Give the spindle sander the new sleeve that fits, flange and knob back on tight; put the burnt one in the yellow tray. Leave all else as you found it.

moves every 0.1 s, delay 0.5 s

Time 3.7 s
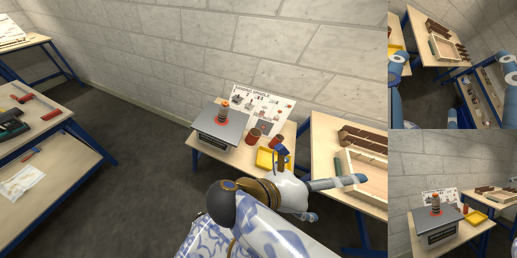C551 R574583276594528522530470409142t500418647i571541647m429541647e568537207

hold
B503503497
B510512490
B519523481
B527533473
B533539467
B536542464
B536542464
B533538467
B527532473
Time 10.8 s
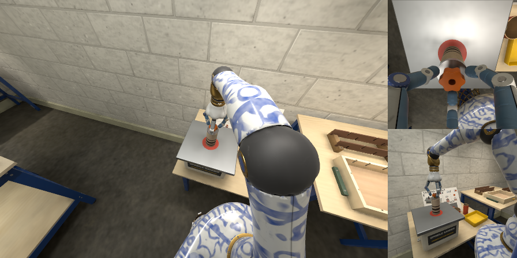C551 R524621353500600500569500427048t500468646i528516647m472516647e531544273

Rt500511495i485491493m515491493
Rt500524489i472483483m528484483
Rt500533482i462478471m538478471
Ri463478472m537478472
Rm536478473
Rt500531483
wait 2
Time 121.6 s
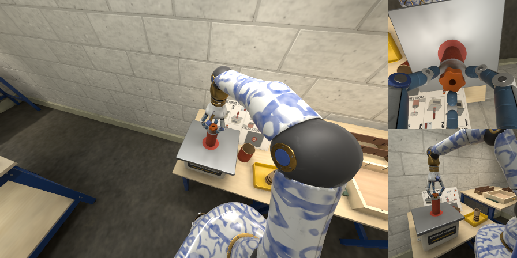C551 R524621353500600501435499576047t500468647i527516646m473515646e544543275

R501500499500449500500
R500499499500449500500
R500499500500452500500
R500500500500471500500
hold
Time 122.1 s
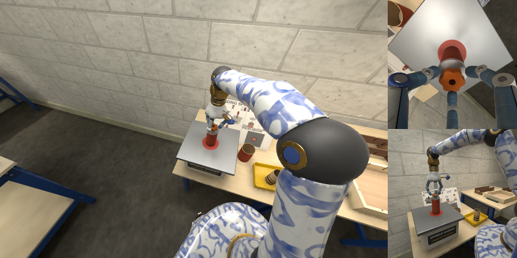C551 R524620353500600500401500487047t500468647i527516646m473515646e547543276

R500500500
Rt500503500i498499500m502499500
Rt500508500i494496500m506497500
Rt500503499i497498499m503499499
Rt500513495i484490493m516491493
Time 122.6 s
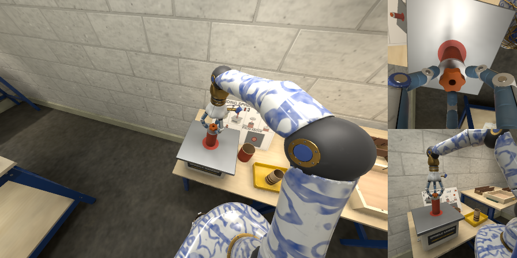C551 R524620353500600500444500417047t500468647i527516646m473515646e551544277

Rt500523489i472484484m528484484
Rt500531483i464479475m536479475
R500499500500503500500
R500499500500522500500
R501499499500543500500m533480477
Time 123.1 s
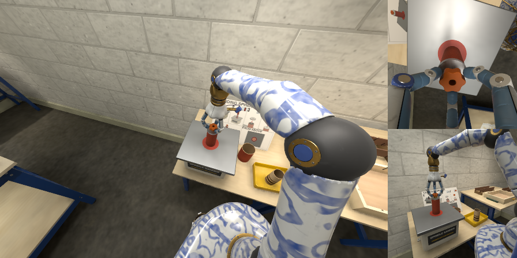C551 R524620353500600500445500417040t500472647i524514646m476514646e551544277

R500499499500552500500
R500498499500554500500
R500498499500554500500
R500499499500553500500
R500499499500553500500
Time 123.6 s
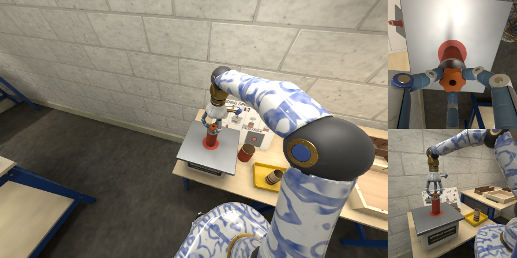C551 R524621353500600500427500432034t500475645i522514645m479513645e550544277

R500498500500553500500
R500498500500554500500i467478476
R500498499500554500500
R500498499500553500500
R500498500500553500500
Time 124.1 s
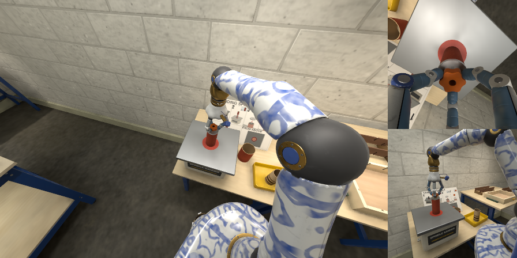C551 R524621353500600500404500528035t500475645i522514645m479513645e547543275

R500498500500553500500e489500498
R499498500500553500500t500529484i465481475m531478476
R499498500500553500500
R499498500500554500500
R499498500500553500500
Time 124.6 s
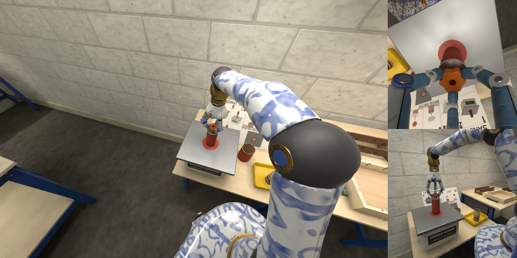C551 R525621353500600500474500597034t500475645i523512645m479513645e543543274

R500498500500553500500
R500498500500554500500
R500498500500552500500
R500498501500544500500i464482475m531478476
R500498501500535500500
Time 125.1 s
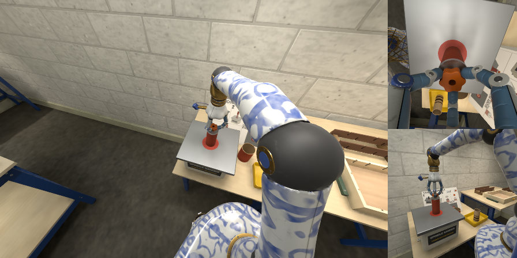C551 R524621353500600500570500572034t500475645i523512645m479513645e538543274

R500498501500532500500
R500498501500532500500
R500498500500531500500
R500498500500531500500
R500498501500531500500
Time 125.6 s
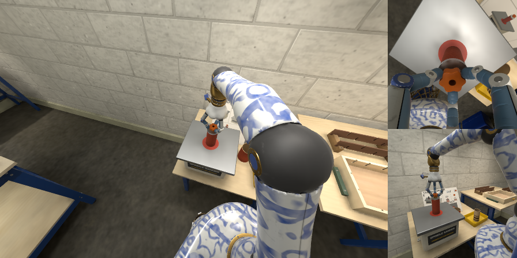C551 R524621353500600500599500487034t500475645i522512645m479513645e535543273

R501498501500529500500
R501498500500518500500m531477476
hold
R501498501500501500500
hold
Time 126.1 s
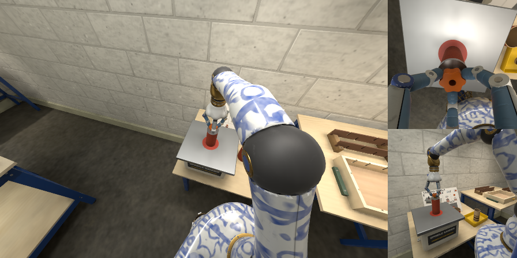C551 R524621353500600500574500432034t500475645i522512645m479513645e532544273

Rt500522489i472485483m525482484
Rt500508497i490494496m509493496
Rt500499500i500500501m500500501
Rt500499500i501500500m499500500
Rt500498500i501501500m499500500
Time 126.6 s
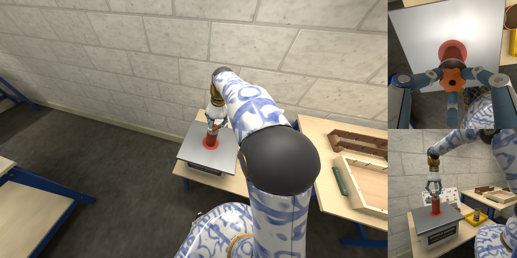C551 R524621353500600500557500418034t500475645i522513645m479512645e531544273

Rt500498500i501501499
Rm500499499
hold
R500500500500496500500
R500500499500479500500m501499499
R500500499500461500500t500501500m501499499
R500500500500453500500
R500499500500453500500t500499500i501500500m499501500e504499501
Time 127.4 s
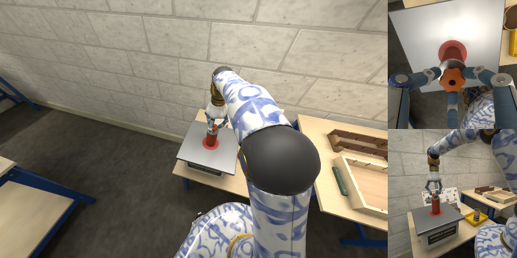C551 R524621353500600500557500418041t500471646i524514645m475515646e531544273

R501499500500453500500t500499500m499501501
R500500500500455500500
R500500500500472500500t500499500i502501501m499501501
Rt500498501m498501501
hold
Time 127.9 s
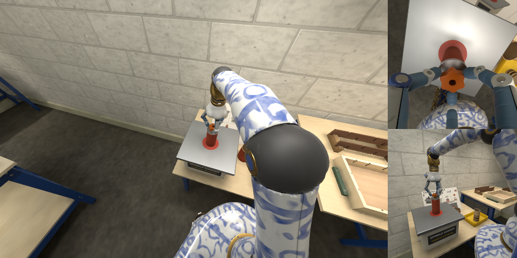C551 R524621353500600500593500464041t500472646i525514645m475513645e533544273

Rt500501501i499500501m501500501
Rt500507500i494497500m504498500
Rt500505500i492496500m504498500
Rt500505500i496498500m504497500
Rt500501500i499500500m501500500
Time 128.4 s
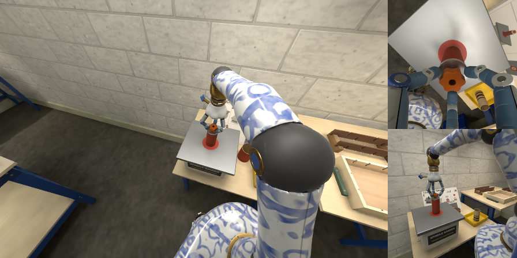C551 R524621353500600500599500516046t500469646i527515646m473515646e535543274

Rt500514495i485491493m516491493
Rt500525488i471483482m530483482
Rt500527486i469482479m531482480
R500499500500502500500t500523489i472484483m527484484
R501499500500512500500
R501499500500523500500
R500499500500528500500m526483484
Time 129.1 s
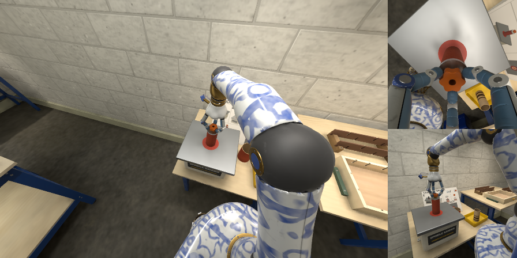C551 R524621353500600500599500515037t500474647i523513646m477513646e535543274

R500499500501529500500
R500499500501529500500
R501499500500526500500t500525487i468484480m528480481
R501499501500516500500t500528484i464483476m530477477
R501499501500506500500t500531482i460483472m532475474
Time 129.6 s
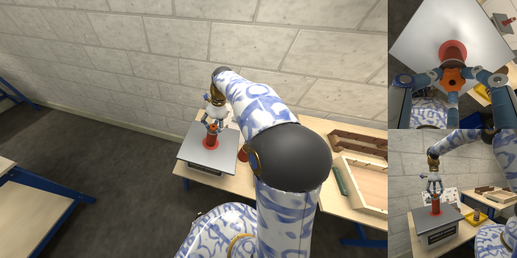C551 R524621353500600500600500492035t500475646i523512646m478514646e535543274

Ri460484472
Rm531474474
R501499501500502500500
R501499501500514500500
R501498500500526500500i459485472m531473474
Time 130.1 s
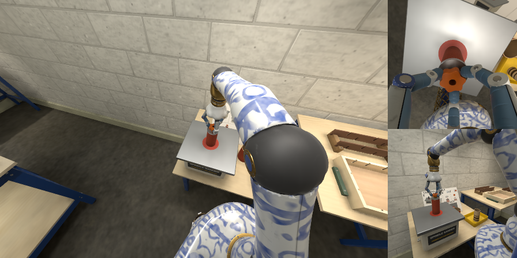C551 R524621353500600500588500452034t500475646i524510646m481515645e533543273

R501498500500531500500
R501499500500530500500
R501498500500520500500i458488472m528469474
Ri456490471m526467474
hold
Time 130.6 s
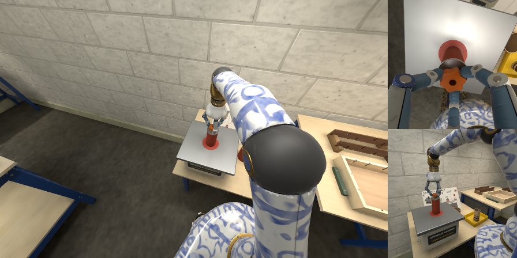C551 R524621353500600500580500440034t500476646i524510646m481516645e532544273

Ri455492472m525465474
Rt501523489i463491479m523472481
Rt500508497i487497496m508491496
Rt500499500i501500500m500501500
Rt500499500i501501500m499500500
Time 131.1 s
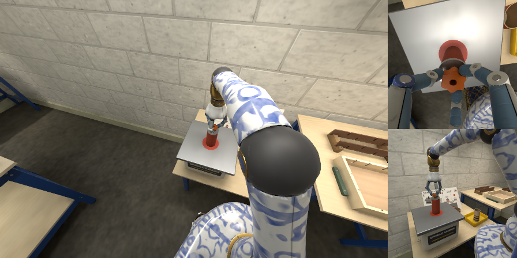C551 R524621353500600501555501417034t500476645i525507645m484518645e531544272

Rt500499500i501502500m498500500
R501500500t500499500i501502500m498500500
Rt500495500i504504500m494501500
Rt500493500i503506500m491500500
Rt500493500i502507500m491498500
Rt500497500m494497500
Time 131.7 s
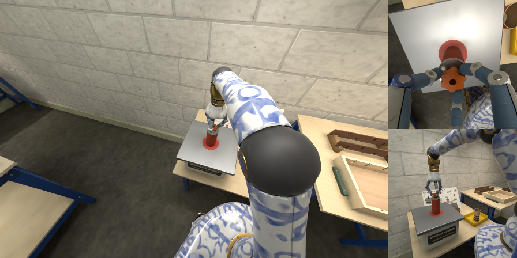C551 R524621353500600501555501416038t500474646i527507646m482521646e531544272

R500498500i500504501m497497501
R500491500
R500483500500499500500t500496500i503503500m496501500
R500478499502496500500t500491500i508505500m492504500
R500476499504491501500t500485500i512508500m487507500
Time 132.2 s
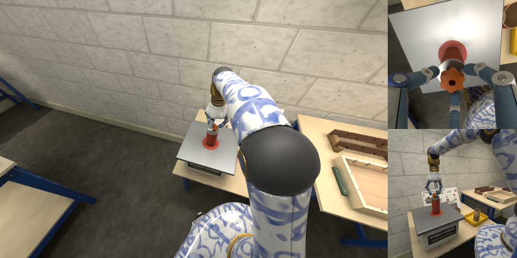C551 R524621353500600501554501416050t500467646i530513646m474520646e531544273

R500473498506488501500t500483500i515509500m485509500
R501473497507486500500t500484500i514509500m485508500
R502476492508485500500
R503480487508485500500
R504484480507486500500
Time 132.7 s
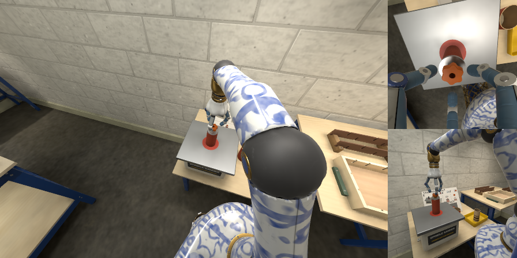C551 R524614353500600502556502418058t500462646i532518647m468519646e532543271

R505488476507486499500i501500500
R506491473508486498500
R506492472508486498500
R506492473507487498500
R505492476506488497500
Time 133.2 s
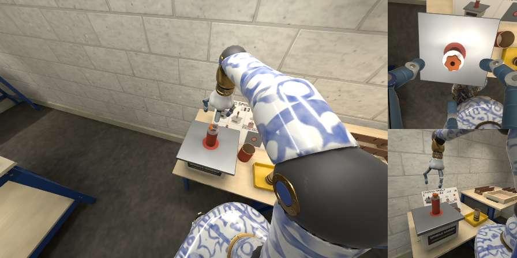C551 R525601350497599515576512437098t500443646i549529647m450528647e538536260

R503494481505490498500
R502496486503493499500
R502498493501497499500
hold
hold
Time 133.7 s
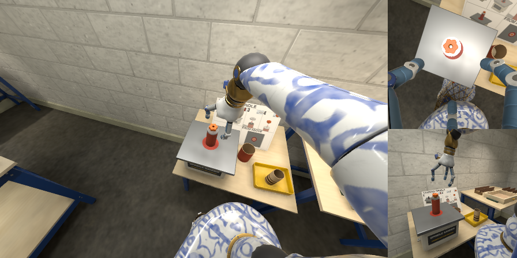C551 R528595336493595529591518462099t500442646i550529647m450529647e551531238

hold
hold
hold
hold
hold
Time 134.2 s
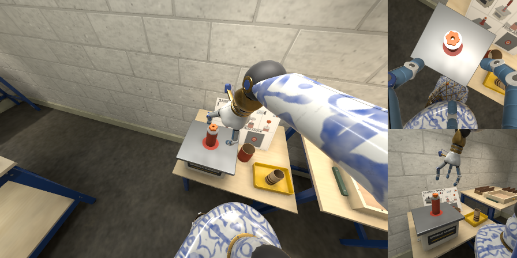C551 R529593330492594534595517473099t500442646i550529647m450529647e556531230

hold
hold
hold
hold
hold
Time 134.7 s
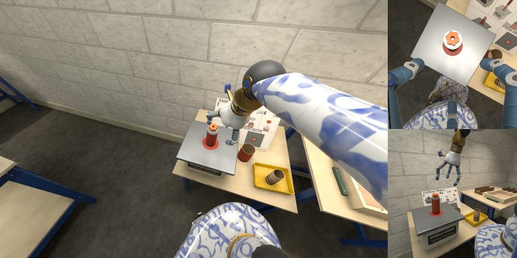C551 R529593330493594534595517473099t500442646i550529647m450529647e556531230

hold
hold
hold
hold
hold
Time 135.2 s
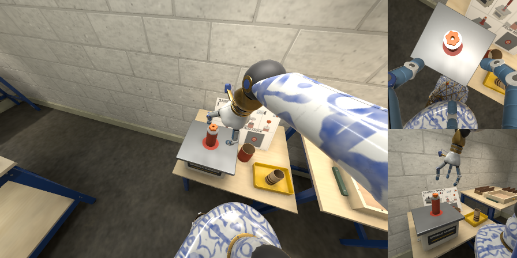C551 R529593330493594534595517473099t500442646i550529647m450529647e556531230

done
